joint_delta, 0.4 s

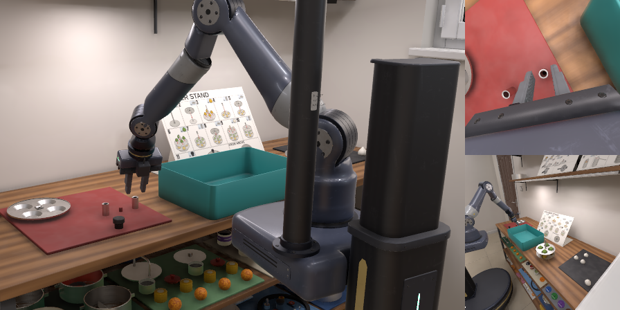R joints -34 51 87 -33 26 64, 542 256 67, 41 -2 -91, -5 -100 0, 31. Torso joints 533. Base. Camera -816 731 543, 84 -48 -26, -49 -87 3

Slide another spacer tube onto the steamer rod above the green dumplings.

R497536495460475547500 B500500500
